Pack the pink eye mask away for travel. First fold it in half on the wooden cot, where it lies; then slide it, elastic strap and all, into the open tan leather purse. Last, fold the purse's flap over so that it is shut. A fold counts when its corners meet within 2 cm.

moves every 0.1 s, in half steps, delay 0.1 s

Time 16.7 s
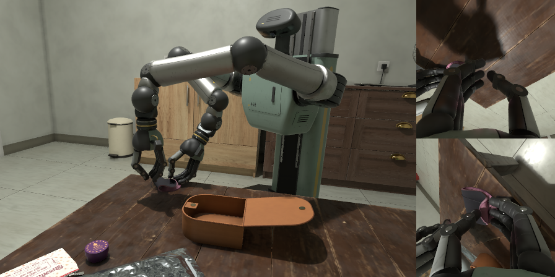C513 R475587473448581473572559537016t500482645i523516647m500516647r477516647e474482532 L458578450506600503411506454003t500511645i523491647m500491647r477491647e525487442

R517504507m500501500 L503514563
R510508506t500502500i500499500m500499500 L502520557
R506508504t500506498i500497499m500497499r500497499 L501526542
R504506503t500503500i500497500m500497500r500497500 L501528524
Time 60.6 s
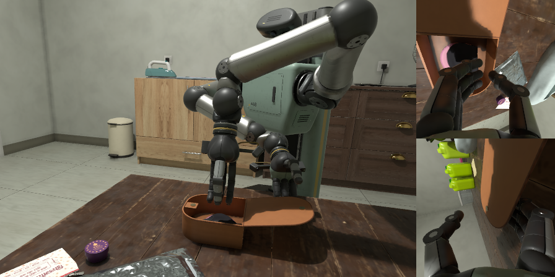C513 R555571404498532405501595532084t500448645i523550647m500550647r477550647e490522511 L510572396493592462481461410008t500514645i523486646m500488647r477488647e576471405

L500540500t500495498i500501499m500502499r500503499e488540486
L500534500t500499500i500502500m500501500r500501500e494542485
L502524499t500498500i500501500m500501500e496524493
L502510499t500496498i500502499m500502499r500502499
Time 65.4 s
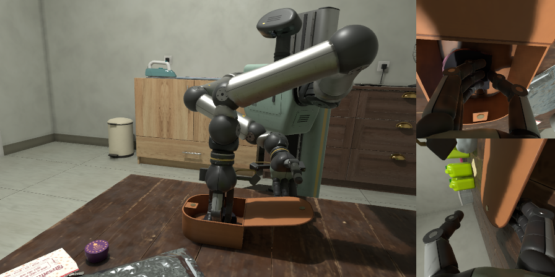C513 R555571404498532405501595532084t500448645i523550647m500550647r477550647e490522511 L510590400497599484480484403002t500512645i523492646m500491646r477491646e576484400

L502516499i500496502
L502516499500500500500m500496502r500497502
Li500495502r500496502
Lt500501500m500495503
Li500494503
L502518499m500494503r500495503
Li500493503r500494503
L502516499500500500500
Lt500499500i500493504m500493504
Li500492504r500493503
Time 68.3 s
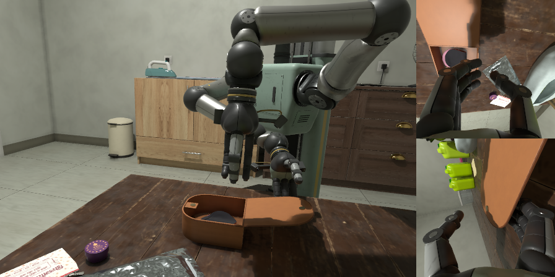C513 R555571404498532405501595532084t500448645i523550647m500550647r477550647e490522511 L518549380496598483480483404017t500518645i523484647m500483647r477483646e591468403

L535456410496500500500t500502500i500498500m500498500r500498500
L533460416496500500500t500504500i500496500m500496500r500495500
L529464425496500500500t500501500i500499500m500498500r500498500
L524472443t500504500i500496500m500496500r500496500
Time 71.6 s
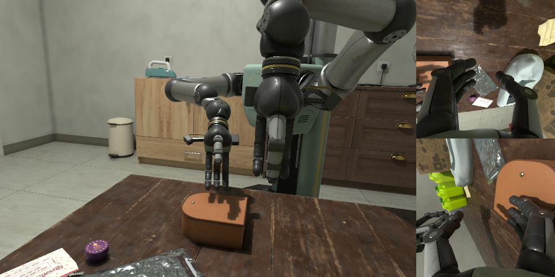C513 R507560406497554416501584554085t500448645i523551647m500550647r477550647e469515532 L528537353496598479481479404036t500528645i523474647m500474647r477474647e595467403

R491516500
hold
hold
R501498502
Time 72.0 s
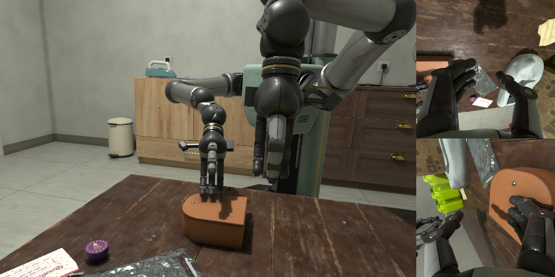C513 R504564406498557418502582557085t500448645i523551647m500550647r477550647e469516532 L528537353496598479481479404036t500528645i523474647m500474647r477474647e595467403

R501496502
R502486508
R505472513
R505454522e489468510
R507438532e489460514
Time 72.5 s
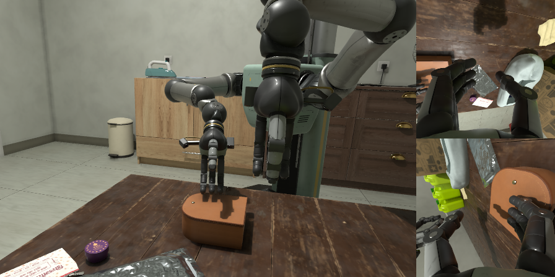C513 R505561407497557418502582557085t500448645i523551647m500550647r477550647e469515532 L528537353496598479481479404036t500528645i523474647m500474647r477474647e595467403

R508422538 Le495496503
R509418540
R508422537
R508434534
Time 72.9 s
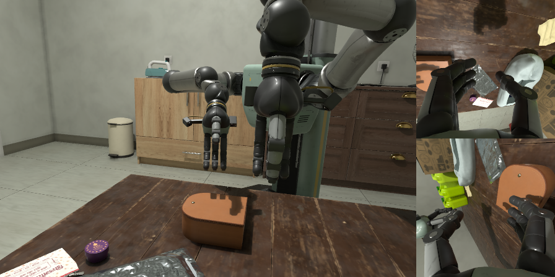C513 R506546415497556417502583556085t500448645i523551647m500550647r477550647e466505536 L528537353496598479481479404036t500528645i523474647m500474647r477474647e595466403

R507450526
R502466517
R502482508
R502492504
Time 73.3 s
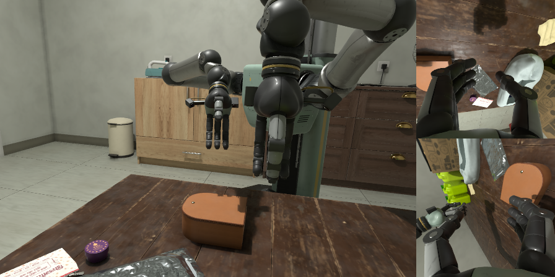C513 R507534420497557418502582557085t500448645i523551647m500550647r477550647e465498539 L528537353496598479481479404036t500528645i523474647m500474647r477474647e595466403

hold
hold
hold
hold
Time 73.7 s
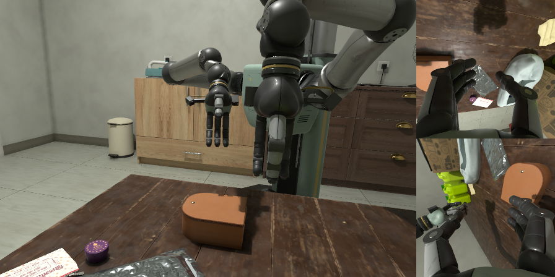C513 R507534420497557418502582557085t500448645i523551647m500550647r477550647e465498539 L528537353496598479481479404036t500528645i523474647m500474647r477474647e595466403

hold
hold
hold
hold
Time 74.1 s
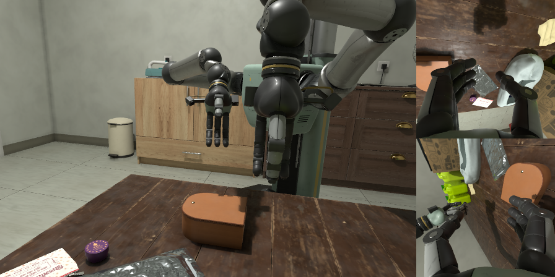C513 R507534420497557418502582557085t500448645i523551647m500550647r477550647e465498539 L528537353496598479481479404036t500528645i523474647m500474647r477474647e595466403

hold
hold
hold
hold
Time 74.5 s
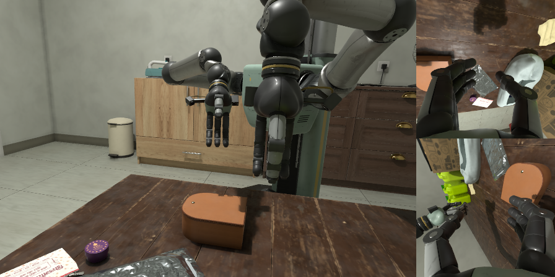C513 R507534420497557418502582557085t500448645i523551647m500550647r477550647e465498539 L528537353496598479481479404036t500528645i523474647m500474647r477474647e595466403

done
